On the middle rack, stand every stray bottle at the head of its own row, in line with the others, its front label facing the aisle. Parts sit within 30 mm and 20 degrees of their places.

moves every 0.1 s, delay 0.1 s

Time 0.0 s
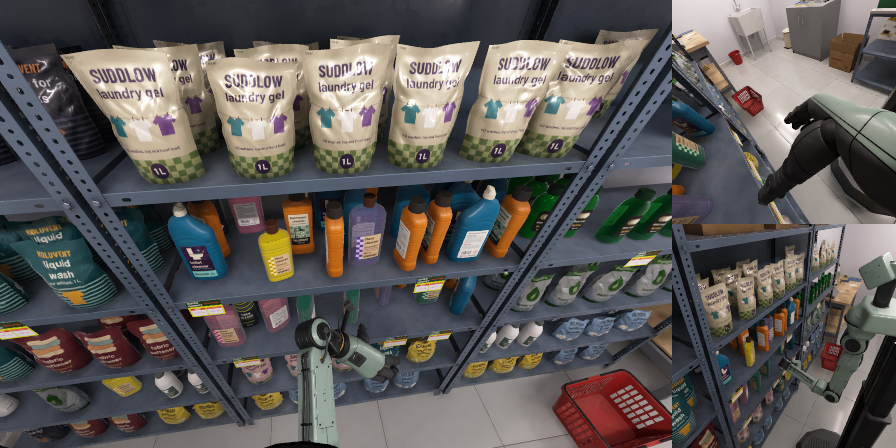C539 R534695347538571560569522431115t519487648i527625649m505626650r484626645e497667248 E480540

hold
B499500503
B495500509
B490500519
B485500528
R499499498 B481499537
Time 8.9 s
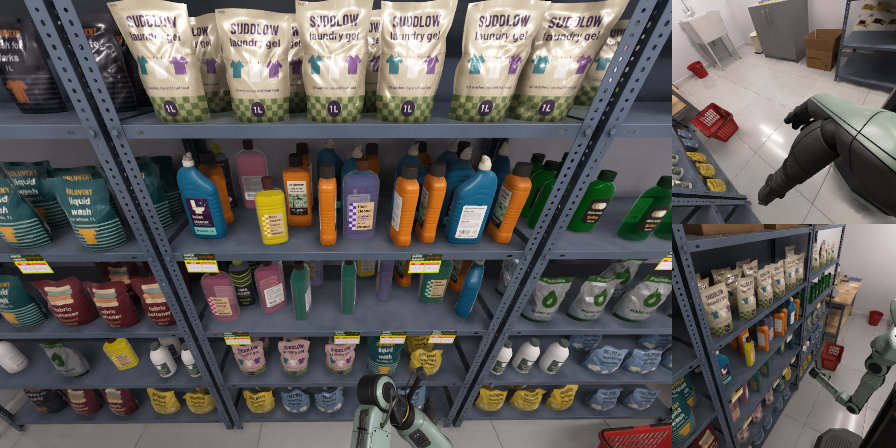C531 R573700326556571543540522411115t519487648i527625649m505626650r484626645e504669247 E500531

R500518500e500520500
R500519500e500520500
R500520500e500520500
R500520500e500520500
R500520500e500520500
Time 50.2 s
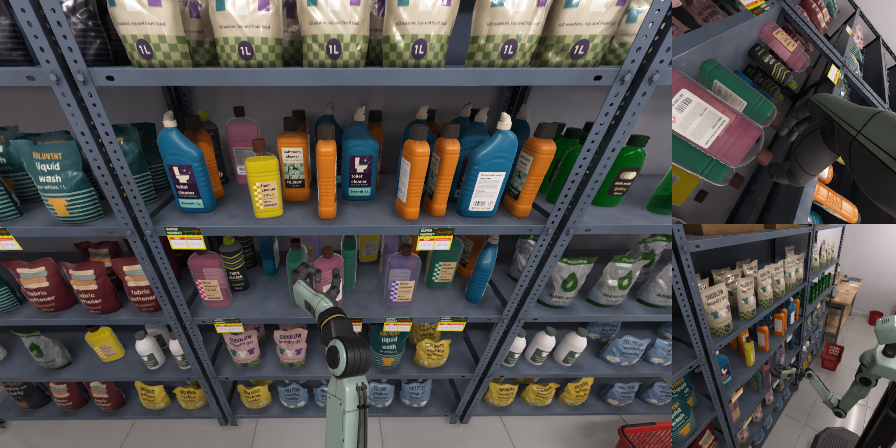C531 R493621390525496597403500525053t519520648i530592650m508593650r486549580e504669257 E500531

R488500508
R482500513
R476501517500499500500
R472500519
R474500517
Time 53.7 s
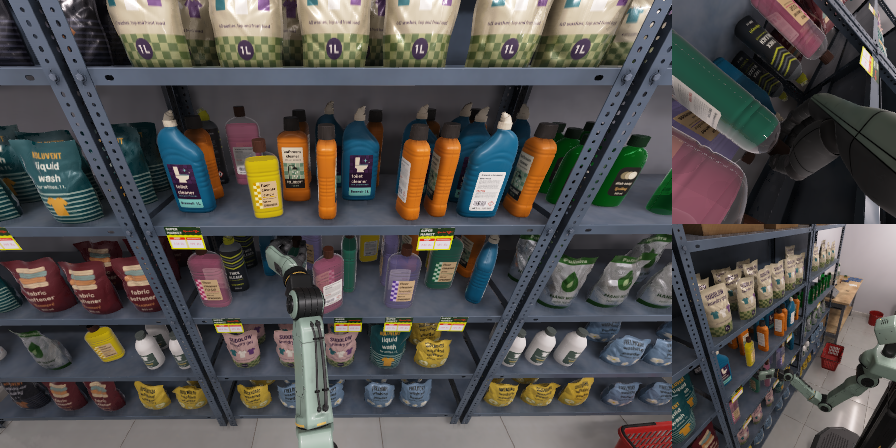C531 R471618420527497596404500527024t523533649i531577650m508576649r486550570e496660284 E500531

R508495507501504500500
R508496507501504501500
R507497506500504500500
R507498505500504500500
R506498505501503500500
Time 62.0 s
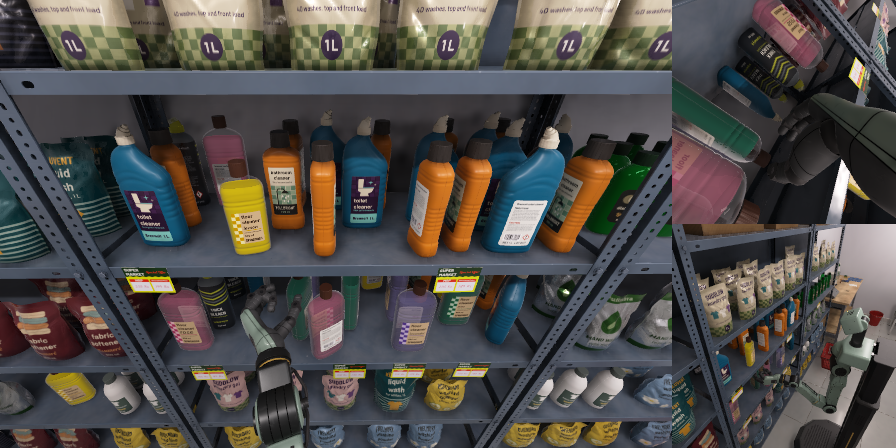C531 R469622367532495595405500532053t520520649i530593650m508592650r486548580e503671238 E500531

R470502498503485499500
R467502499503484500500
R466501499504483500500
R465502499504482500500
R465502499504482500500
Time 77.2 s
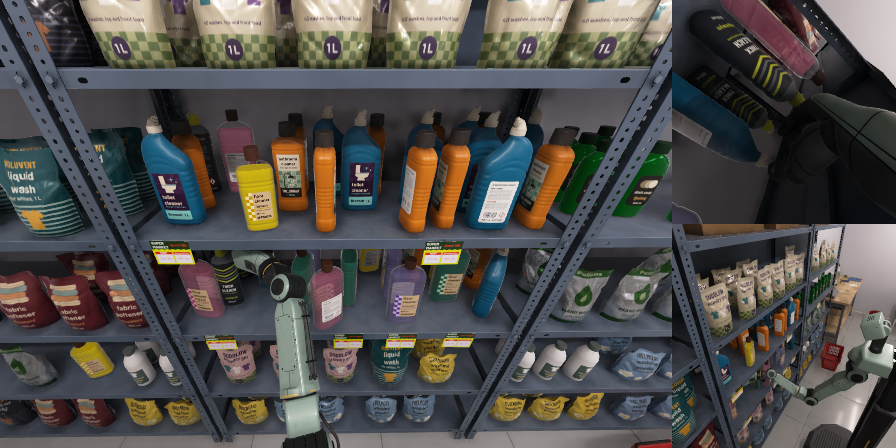C531 R438620425492496600400500492050t520522649i530591650m509591649r486549580e490654295 E500531

hold
R499500502
R499500506500502500500
R498500513500504500500
R496500519500505499500
R495500526499507500500
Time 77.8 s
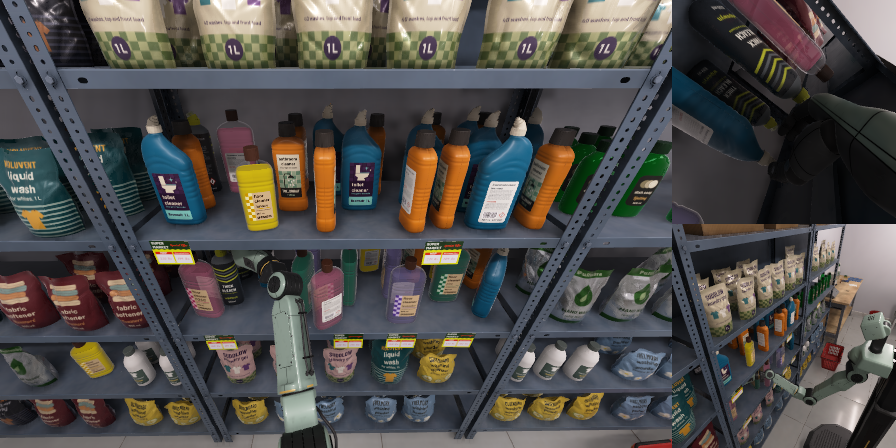C531 R437620430496496600400500496050t520522649i530591650m509591649r486549580e489652296 E500531

R495500530499509500500
R495499527500508500500
R495499521500507500500t500501500i500498500m500499500
R497499514500505500500t500505500i500495500m500496500
R499499507t500508500i500492500m500492500
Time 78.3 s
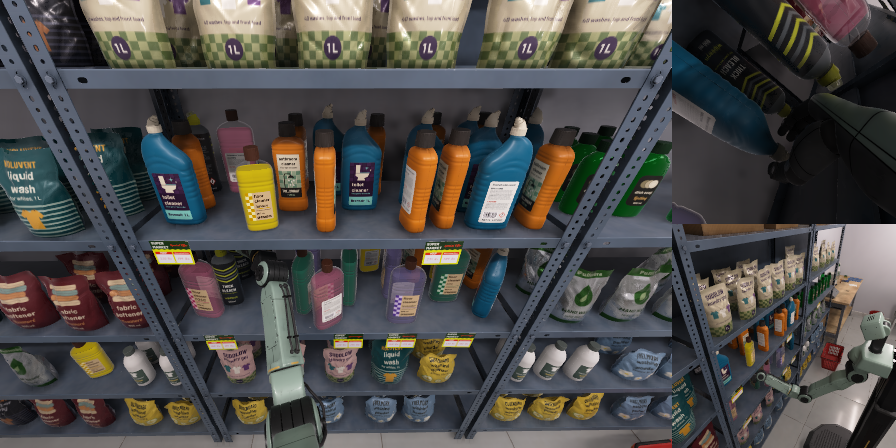C531 R435620443510496599401500510049t520522649i530590650m509591649r486549580e483645305 E500531

R500500503t500511500i500490500m500490500
R500500501t500511500i500489500m500489500
Rt500499500i500489500m500489500
Rt500500499i500500499m500501500
Rt501510497i500498498m499500498r500500498
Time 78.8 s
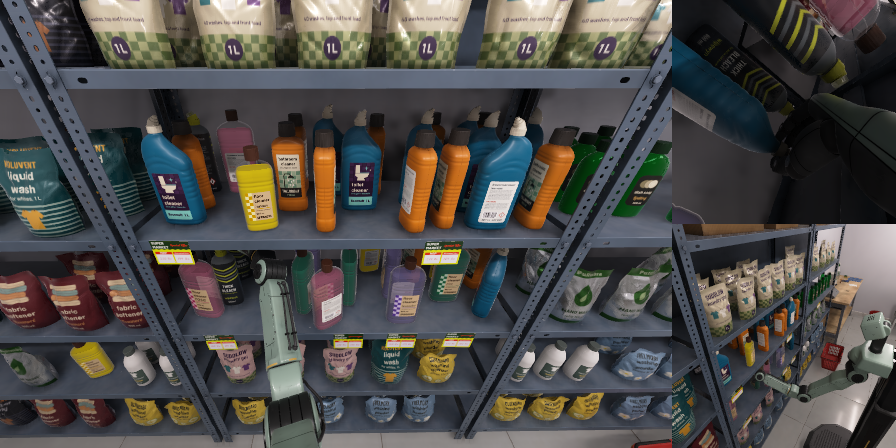C531 R435619445511496599401500511026t520530649i531575650m509575650r486549580e482643306 E500531

Rt502523494i499494497m499496497r500500496
Rt503528492i499489497m499490496
Rt502523493i498487496r500500496
Rt503524492i498484495m500490496r500500497
Rm500489496r500500497
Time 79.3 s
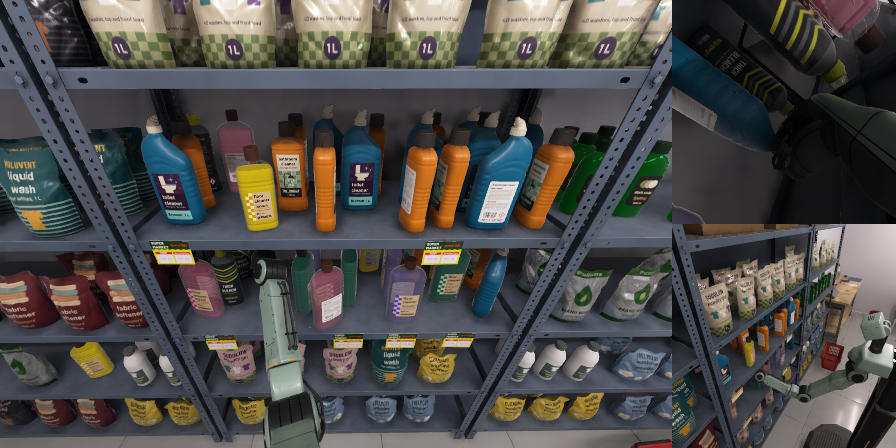C531 R435619445511496599401500511021t519536648i531578649m508576648r486549575e482643306 E500531

Rr500501497
R500496500t503525492r500501497
R500493500
R500491498m499491497r500501497
R501489496501499500500
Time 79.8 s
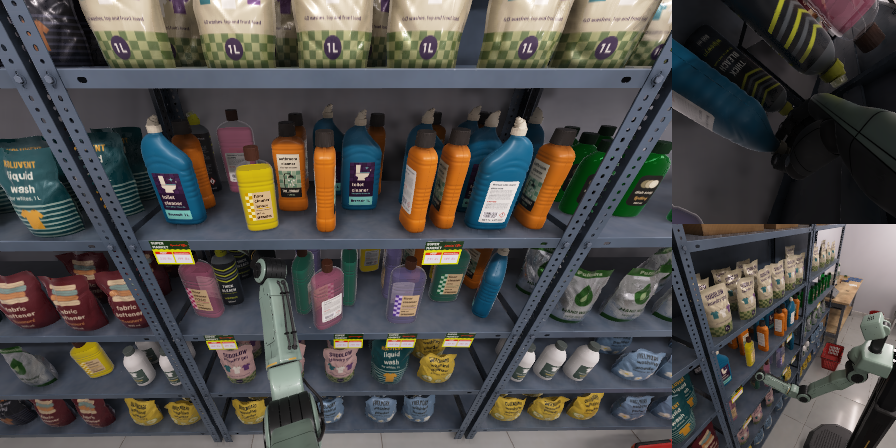C531 R435619444511497599401500511021t521536648i531577649m508574648r486550570e482643306 E500531

R502489491
R504491487501499500500t500525491i497484495r500501499
R504493482501498500500
R505494477501498500500
R507496471500497500500
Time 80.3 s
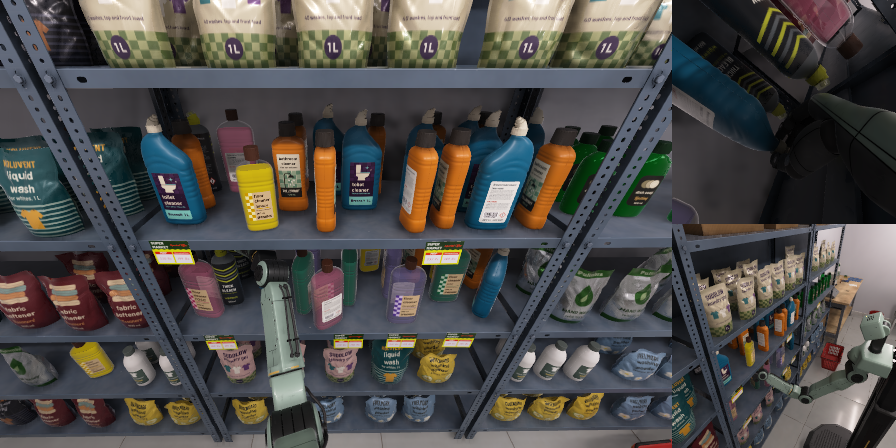C531 R436616438508496600400500508020t522536648i531577649m508574648r486551568e484646303 E500531

R508496467500497500500
R509496463501496501500
R511496459501496501500t498524492
R513496457501496500500
R514496456501495500500
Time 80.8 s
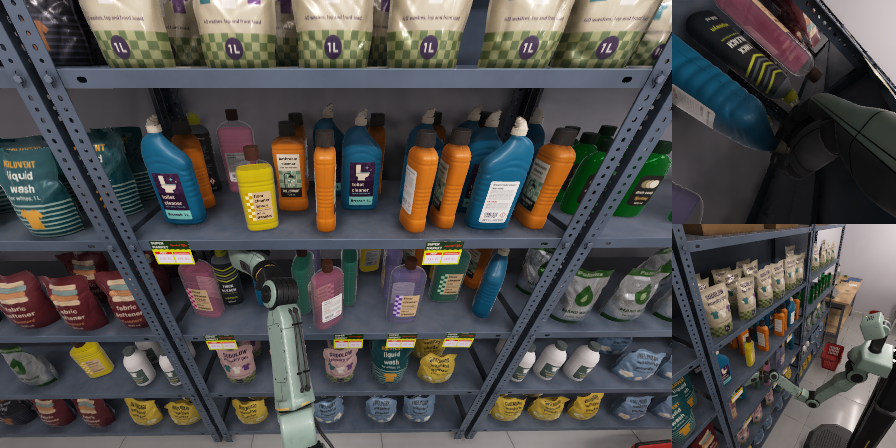C531 R441616418501497600400500501020t522536648i531577650m508574648r486551568e489656290 E500531

R514497455500495500500
R515497455500495500500
R517496455501494500500
R519494455501494500500
R521490456501494501500
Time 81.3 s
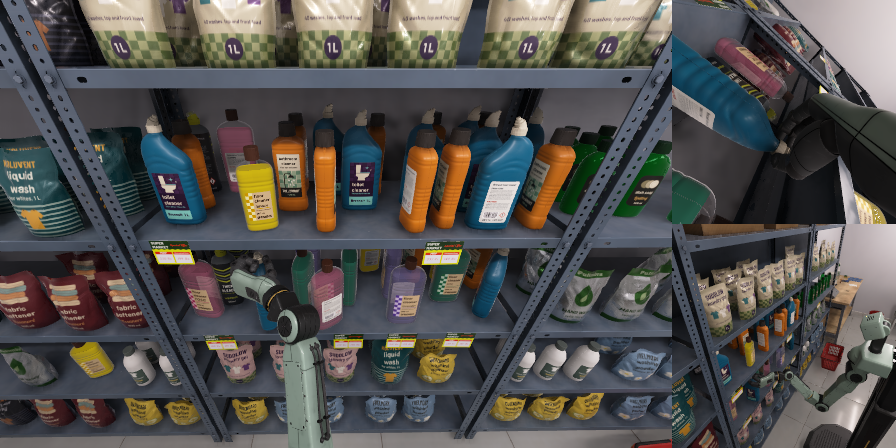C531 R449616393490497599400500490020t521536648i531577649m508574648r486551568e496665273 E500531

R522487459500494501500
R524483462500493500500
R526479466501492500500
R528474470501492500500
R529469474500492500500t498524491
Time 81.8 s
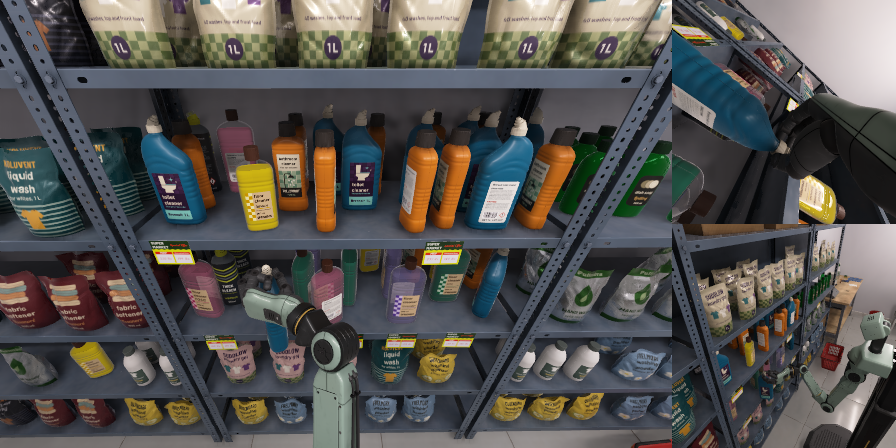C531 R461608371477496597403500477020t521536648i531577649m508574648r486551568e502668264 E500531

R530465478500492500500
R531462482500492500500
R532460484500492500500
R532458486500492500500
R532457488500492501500
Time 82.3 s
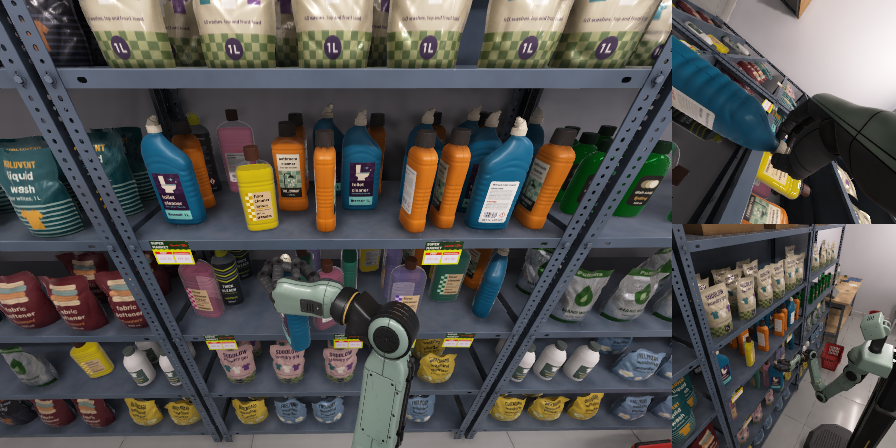C531 R478589360462497593407500462020t521536648i531577649m508574648r486551568e514662278 E500531

R531457489501492501500
R531456491501492500500
R531455493500492500500
R531454495500493501500t497524492
R530454497500493501500
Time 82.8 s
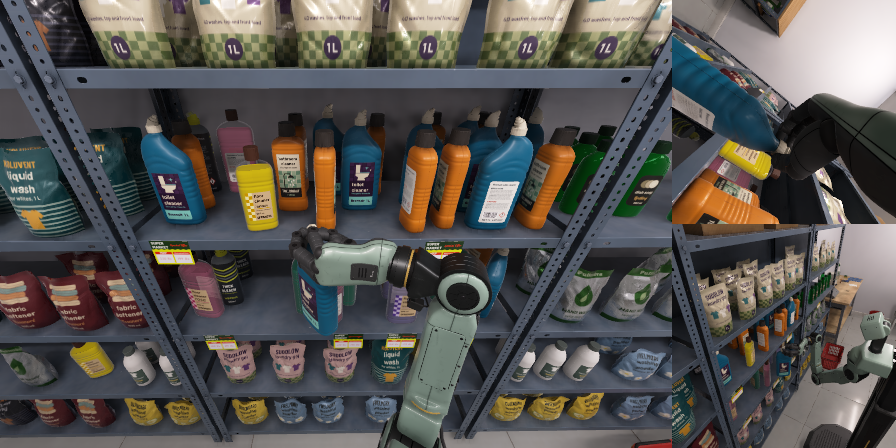C531 R494566354448497586414500448020t521536648i531577649m508574648r486551568e535646297 E500531

R529454499500494501500
R528454502501494501500
R526456505501495501500
R524460508501496500500
R522464513501497500500
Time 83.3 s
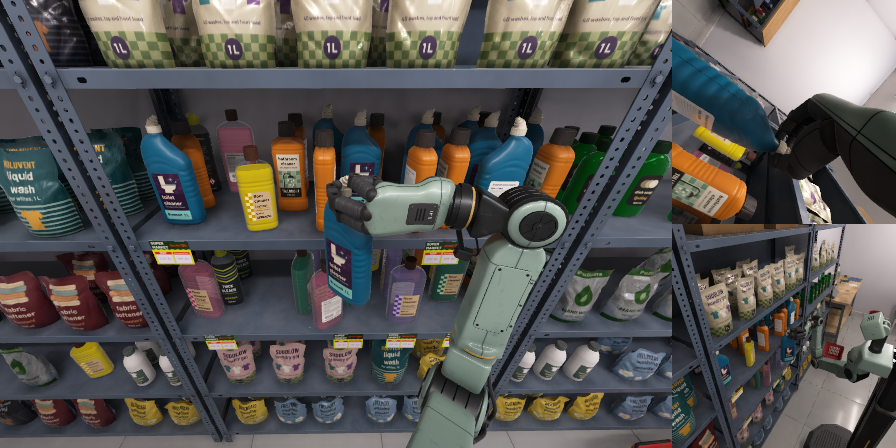C531 R509542355439497579421500439020t520536648i531577649m507574648r486551568e553624309 E500531

R519467516
R515473518500500501500
R512479518
R510484518
R507488517501501500500
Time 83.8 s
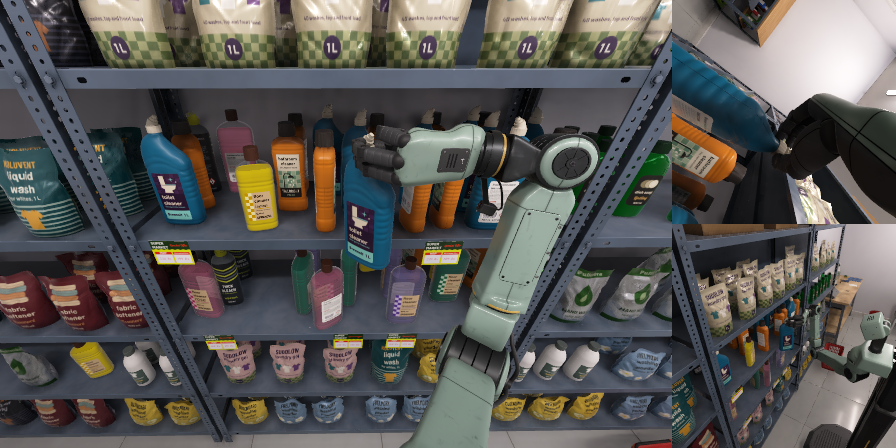C531 R518528364436497577423499436020t520536648i531576649m507574648r486551568e560606315 E500531

R504492514
R503495511501502500500
R501496507
R500497503
R500497501
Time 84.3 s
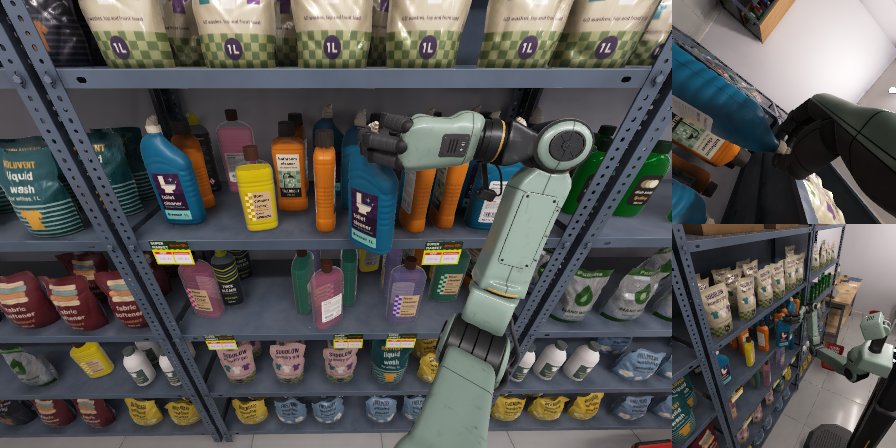C531 R520526371438496578422500438020t520536648i531576649m507574648r486551568e559601317 E500531

hold
hold
hold
hold
hold
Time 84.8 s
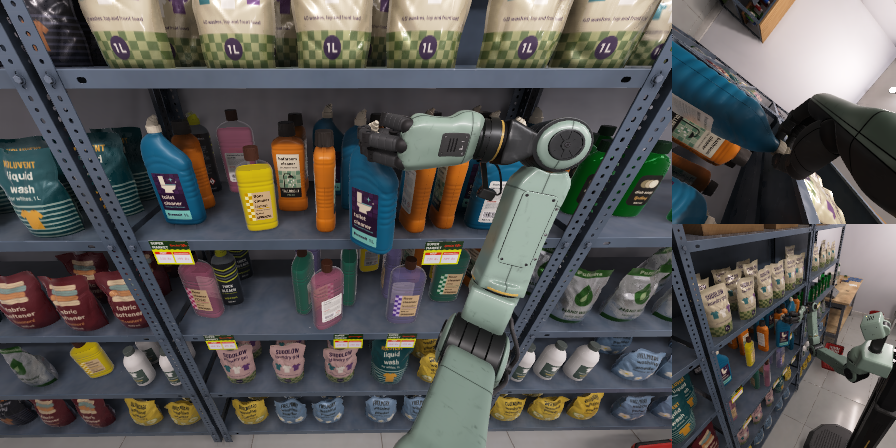C531 R520526372438496578422500438020t520536648i531576649m507574648r486551568e559601317 E500531

R499498497
hold
R500497498
hold
hold
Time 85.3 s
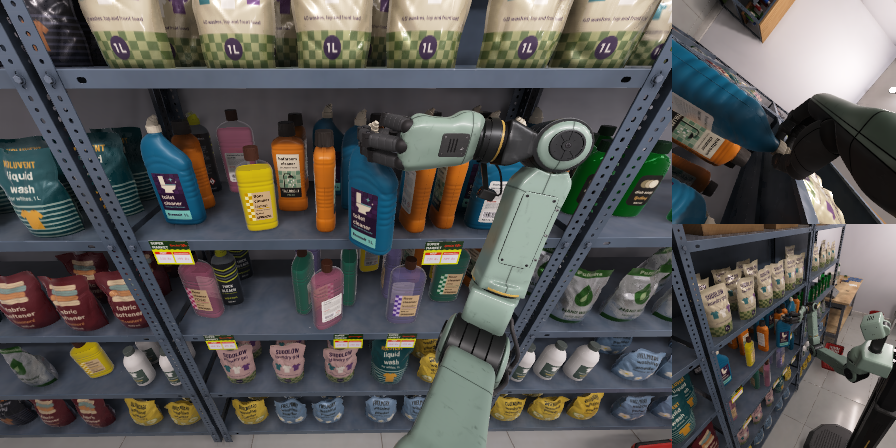C531 R520526371438496578422500438020t520536648i531576649m507574648r486551568e559601317 E500531

hold
hold
hold
hold
hold
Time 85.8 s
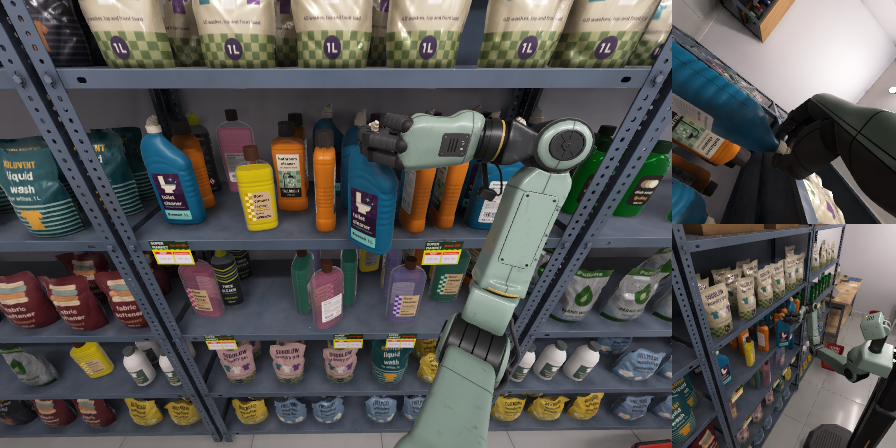C531 R520526371438496578422500438020t520536648i531576649m507574648r486551568e560601317 E500531

hold
hold
hold
hold
hold
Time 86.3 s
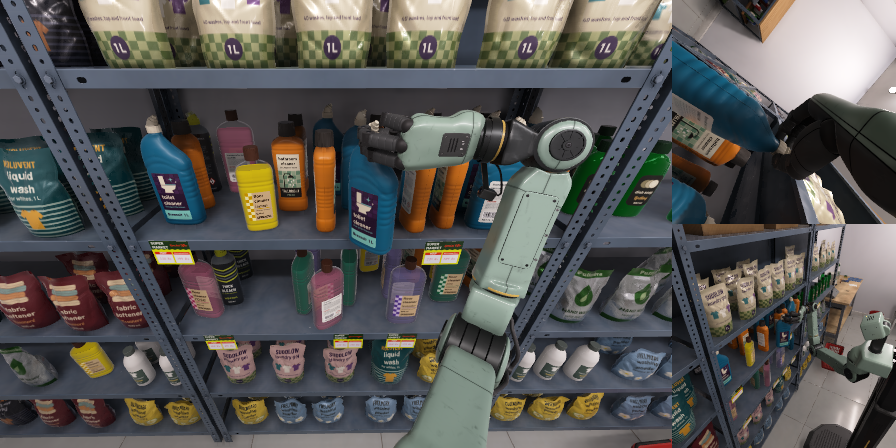C531 R520526371438496578422500438020t520536648i531576649m507574648r486551568e560601317 E500531

hold
R500498500
R500497503
R500497507
R500498510500501500500
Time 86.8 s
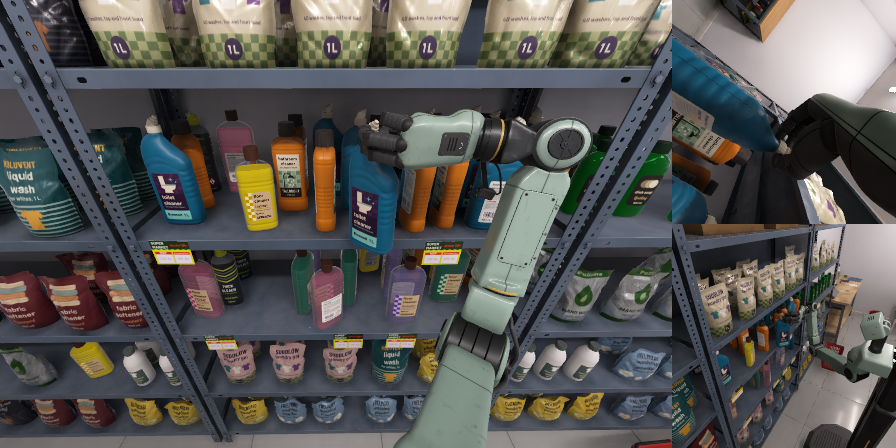C531 R520525373438496578422500438020t520536648i531576649m507574648r486551568e559601318 E500531

R501498515500503500500
R502498519501503500500
R502498521501503500500
R502498522501503500500
R502497521500503500500
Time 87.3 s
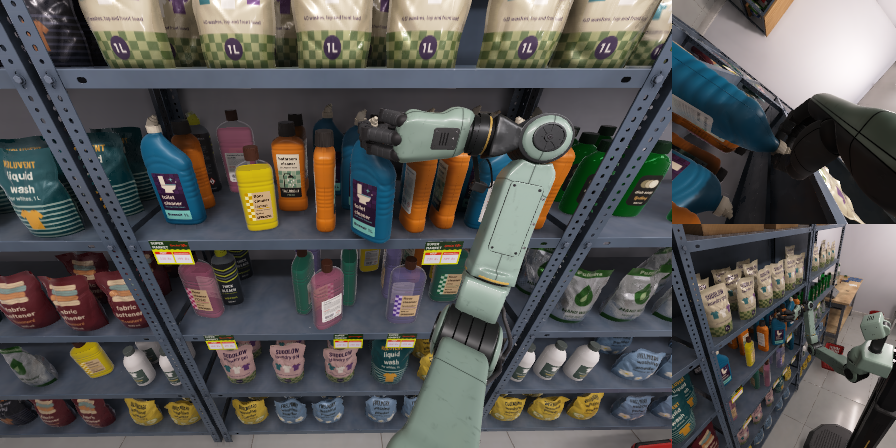C531 R521526383441496581419500441020t519536648i531576649m507574648r486551568e557598320 E500531

R501497519500503500500
R501498515
R501498511501502500500
R501500507
R500501503
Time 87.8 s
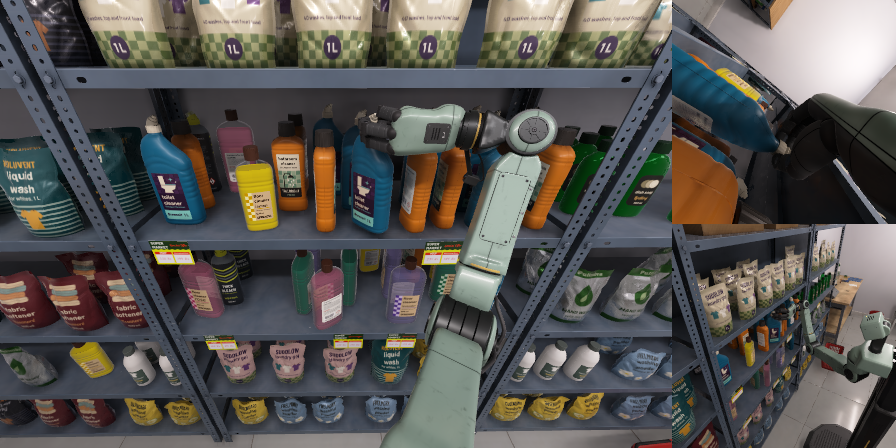C531 R522526393444496583417500444020t520536648i531576649m507574648r486551568e555595322 E500531

R500502500t500524492i497484495m500491496
R499503498
R499503498
R500504498t499518495i498487496m500493497
R501503499t499506499i500496499m500498499
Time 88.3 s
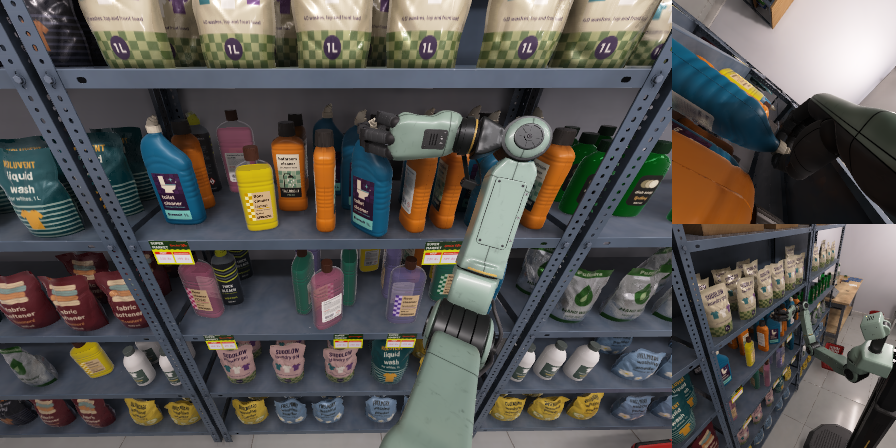C531 R522529394445496583417500445020t520536648i530576650m508574648r486551568e554597322 E500531

R502502501t501500500i500501500m500501500
Rt501500500i500501500
R501501501i500501500m500501500
Rt500500499i500501500m500501500
Rt500499499i500503500m500504500
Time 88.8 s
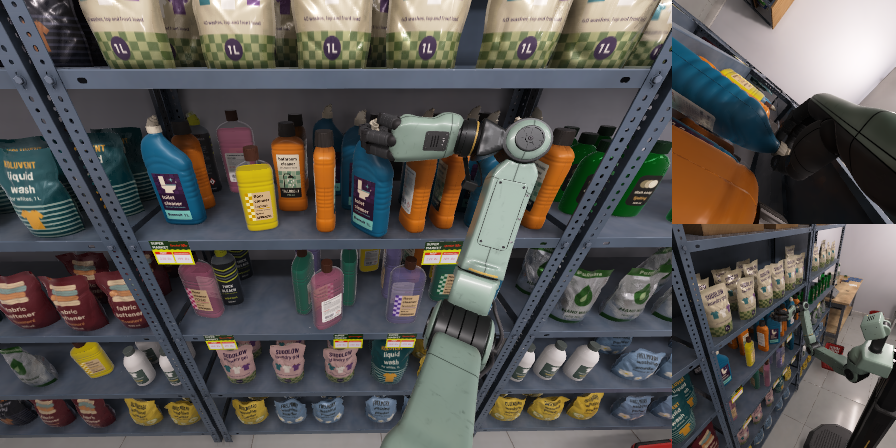C531 R523529394445495583417500445025t520533649i531578650m508575648r486551568e555597322 E500531

Rt500494499i500507500m500509500r500499503
Rt500490500i500510500m500512501r500498507
Rt501488500i500510500m500511501r500497508
Rt500493501r500498507
Rt500498500r500499505
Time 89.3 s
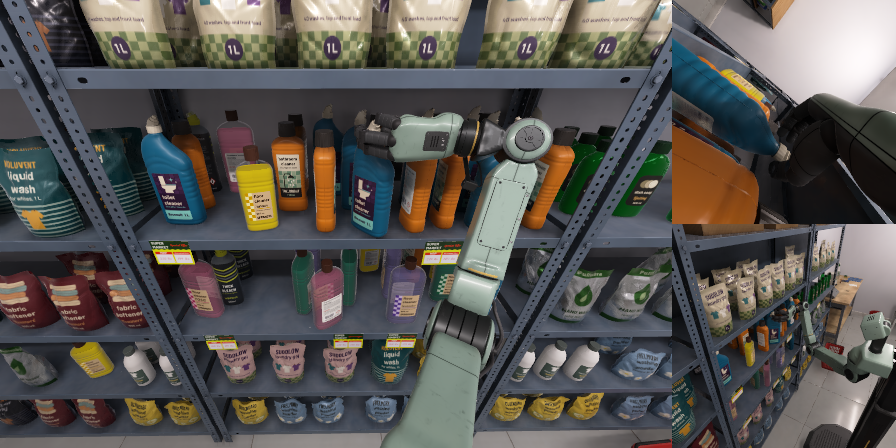C531 R523529394445496583417500445048t520521648i531589650m508589649r486549575e555597322 E500531

Rt500501500
hold
Rr500500501
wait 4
R500500501
hold
hold
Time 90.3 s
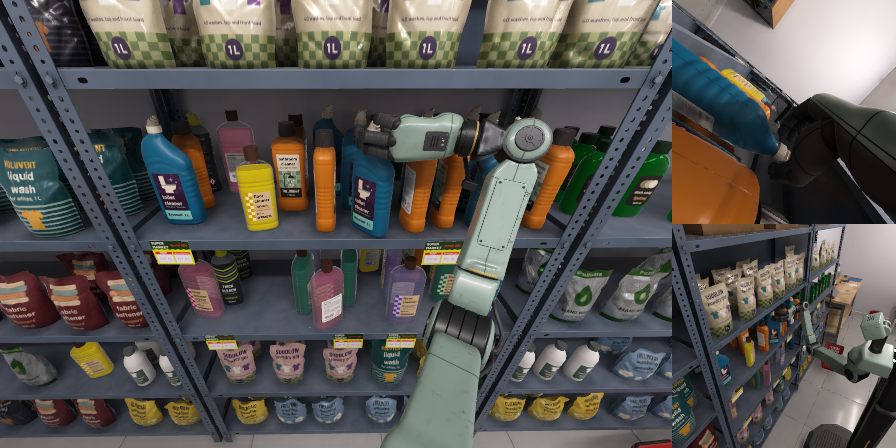C531 R523529394445496583417500445050t520521648i531591650m508590649r486548580e555597322 E500531

hold
R500500498
R502500495
R504501488
R506501481499501500500
R508500475
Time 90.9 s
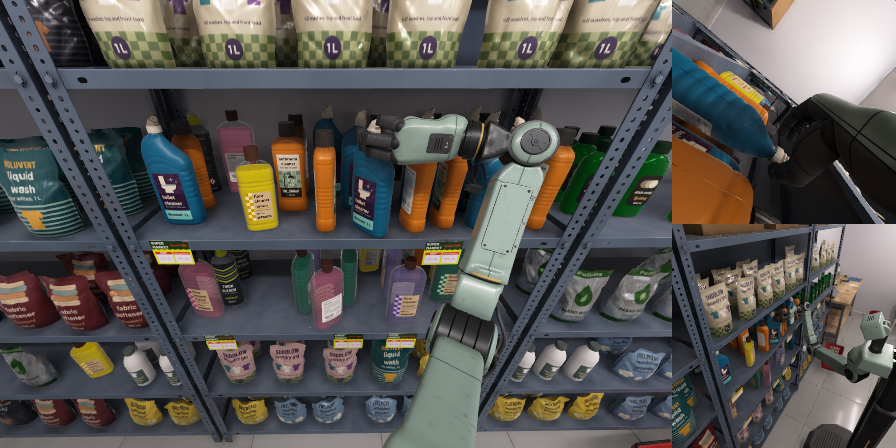C531 R524530391445496583417500445050t520521648i531591650m508590649r486548580e556598321 E500531

R508499471500501500500
R505499473500501500500
R503499479500502500500
R502500486
R501500493
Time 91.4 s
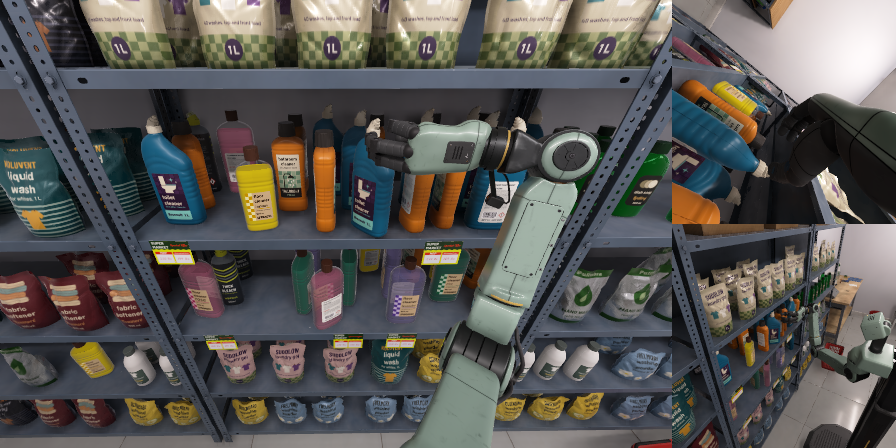C531 R528529377448496585415499448050t520521648i531591650m508590649r486548580e561604316 E500531

R500499497
hold
R500500500
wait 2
R499500501500501499500
R498500501500503499500
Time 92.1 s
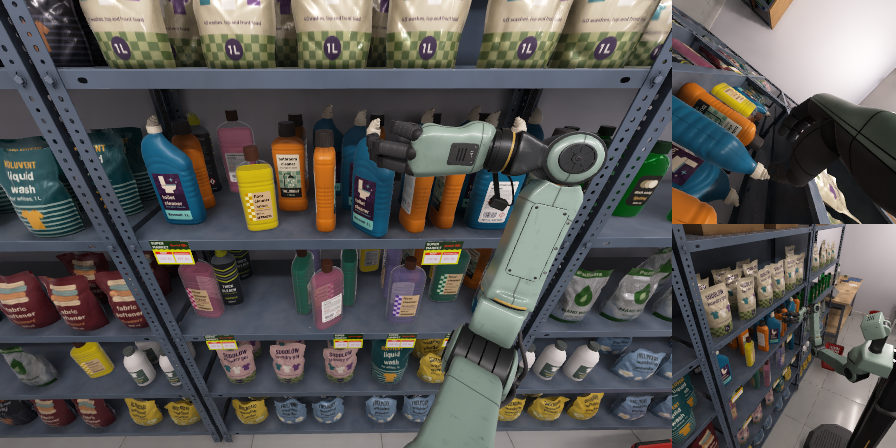C531 R528530376448496585415500448050t520521648i531591650m508590649r486548580e562604315 E500531

R496499502500507500500
R494500503500511500500
R492500504501514500500
R491500506500517500500
R490500507500518500500
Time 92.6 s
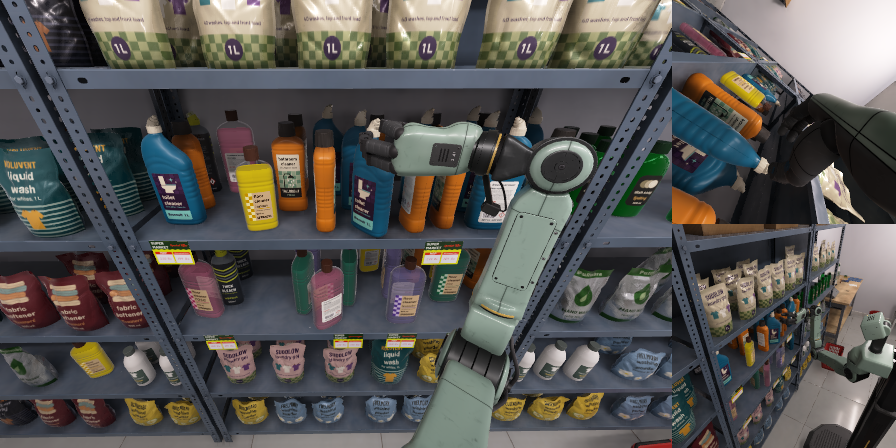C531 R526529378466496594406500466050t520521648i531591650m508590649r486548580e560608315 E500531

R490500506500518500500
R490501506500518500500
R490500507501519500500
R490500508501519500500
R490500508500518500500
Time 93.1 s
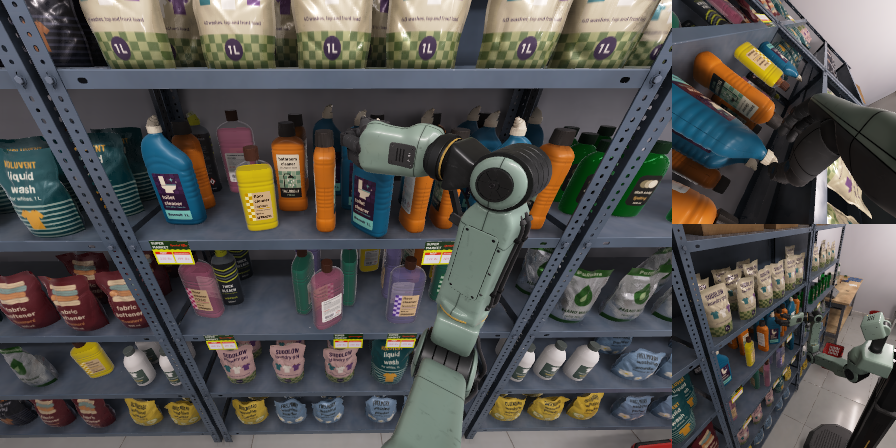C531 R522529383501496600400500501050t520521648i531591650m508590649r486548580e550612319 E500531

R490500508500518500500
R490500509500519500500
R493500511500518500500
R497500513500516500500
R503500515500514500500
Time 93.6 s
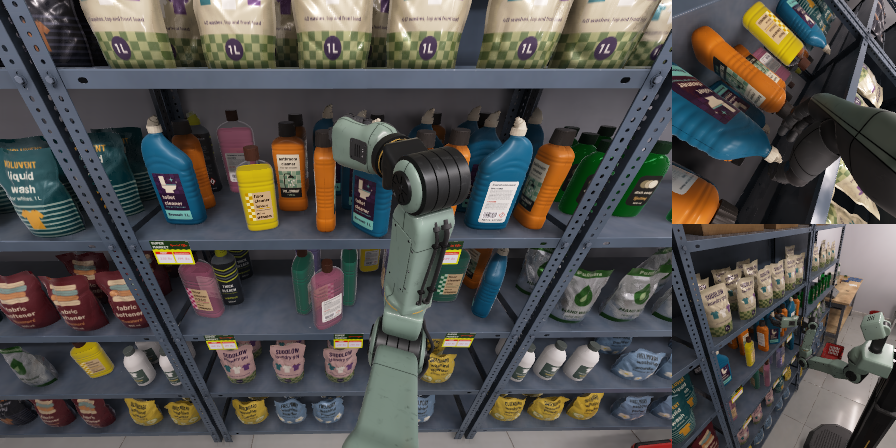C531 R519529388535496594406500535050t520521648i531591650m508590649r486548580e532612327 E500531

R508500516499511499500t500501500i500499500m500499500
R508500513499507499500t500505500i500495500m500496500
R505500509500504500500t500508500i500492500m500492500
Rt500511500m500490500
Rt500510500i500502500m500489500
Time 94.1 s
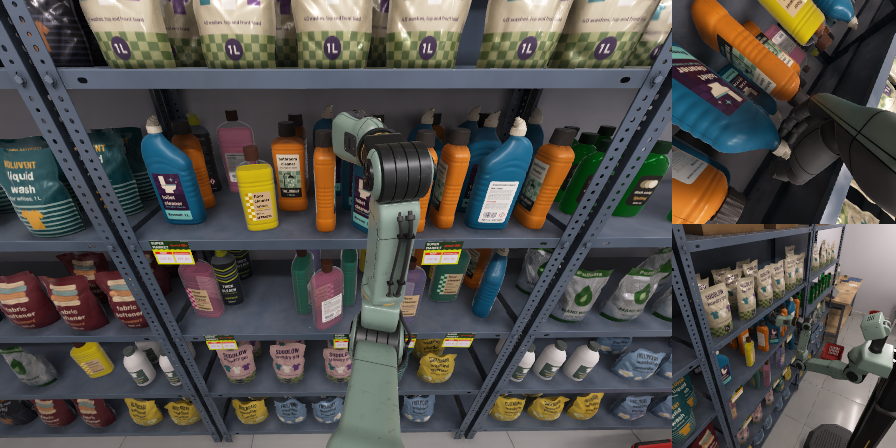C531 R523529394548496587413500549040t520527648i531586650m508584649r486548580e522612330 E500531

Rt500509500i500504500m500489500
Rt500509500m500501500
Rt500499500i500497500m500499499
Rt500505498i500492499m500495497r500501498
Rt501515494i499487497m500488495r500500496
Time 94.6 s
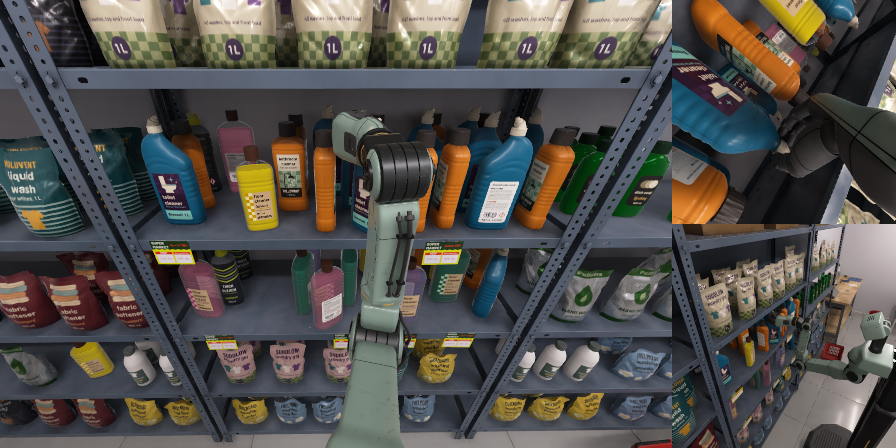C531 R523529394549496587413500549028t520537648i531588650m508580650r486548580e522612330 E500531

Rt502523492i499486497m500486495
Rr500500496
Ri499489498m499486495r500500497
R501500500500500500500t501519493m499485495r500500497
Rt501520493i499489498r500501497
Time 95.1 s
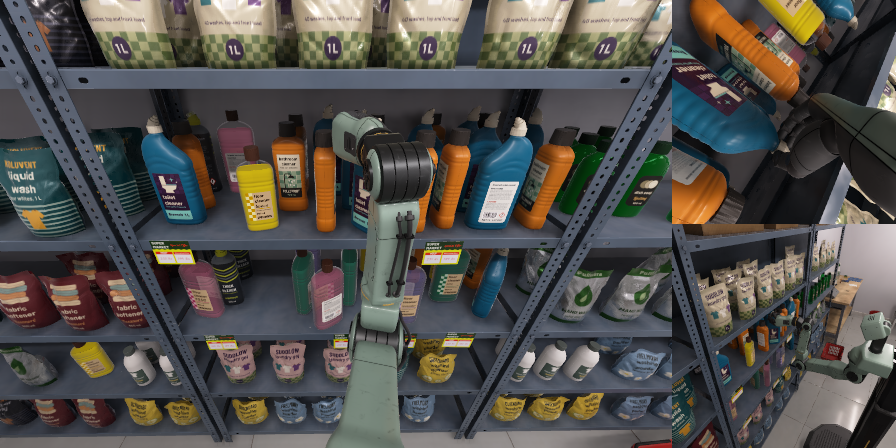C531 R523529394548496587413500548018t521541647i530581649m508576649r486548574e522612330 E500531

Rr500501497
Rt501522492m499485494r500501497
hold
Rt501523492i500489497m499485494r500501498
hold
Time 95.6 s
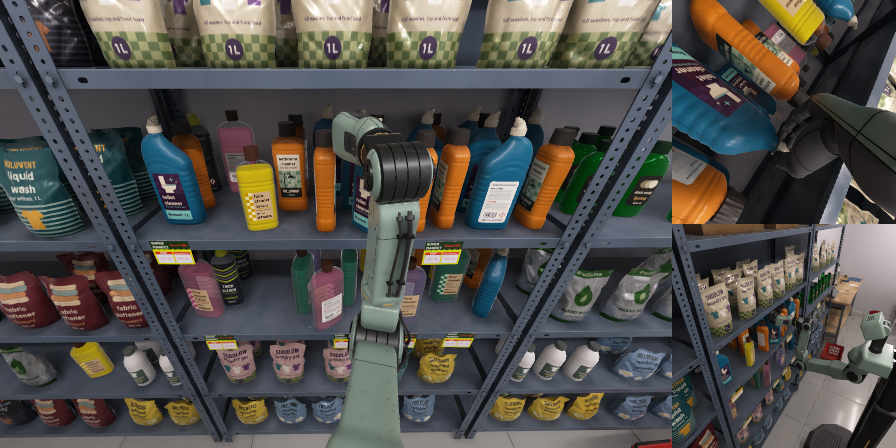C531 R523529394548496587413500548017t520541647i530579649m507574650r486550570e522612330 E500531

hold
Rt501522492r500501499
Rt500511497i499495499m500493497
R501501501t500500499i499500500m500501500r500500501
Rt500499500i500501500r500499501
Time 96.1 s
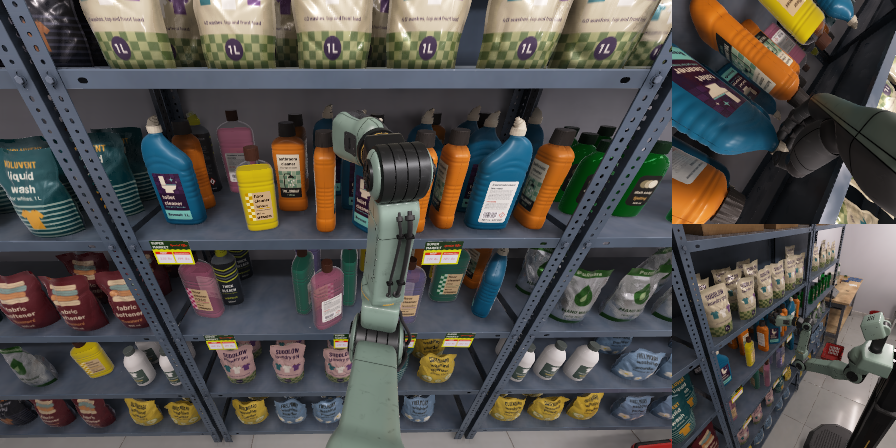C531 R523529394548496587413500548018t520540648i530579649m507574650r486551568e522612330 E500531

Rm500501500
Ri501501500m500501500
Rt500500499i500502500m500502500
R501501502t500495500i500506500m500506500r500500501
Rt499487500i501512500m500513499r500499505
R501501503t499488501i501513500m501513499r500499507
